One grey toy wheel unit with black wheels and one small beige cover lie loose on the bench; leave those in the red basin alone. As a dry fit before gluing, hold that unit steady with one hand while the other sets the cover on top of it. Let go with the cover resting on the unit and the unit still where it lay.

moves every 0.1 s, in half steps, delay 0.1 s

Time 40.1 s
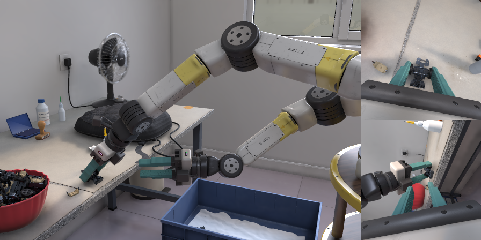C517 R463616499400502500502595530036e606569514 L422625506441577524539501592050e537525493

R506498499464502502500 L500504500
R506496499468502501500e502510498 L502500500
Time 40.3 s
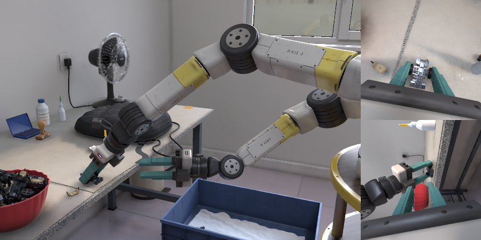C517 R464616500400501500501599516036e607571514 L422626506441577525539501592050e536525493

R506496497474502503500e497500494
R506498497482500502500e493496495
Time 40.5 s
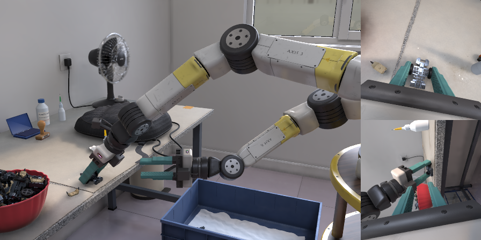C517 R464616500400501501501600505036e607571514 L422626506441577525539501592050e536525493

R504496498488500501500e495496494
Re495498494
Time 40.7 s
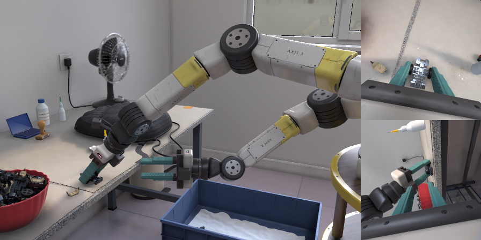C517 R464615500400500501500600500036e607570514 L422626506441577525539501592050e536525493

hold
hold
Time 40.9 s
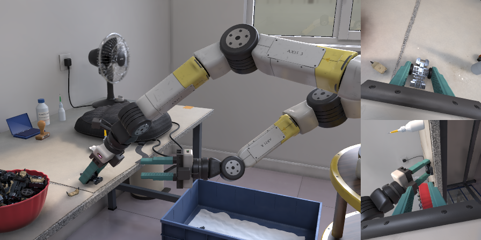C517 R464615499400500501500600500036e606570514 L422626506441577525539500592050e536525493

L504500500500500500510
hold
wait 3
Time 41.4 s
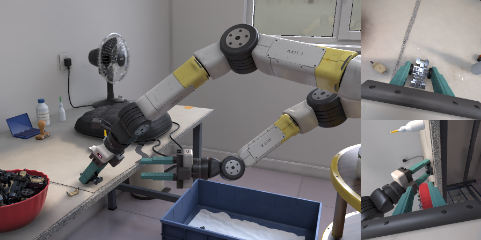C517 R464615499400500501500600500036e607570514 L422626506441577525539500592057e536525493

hold
L506494497
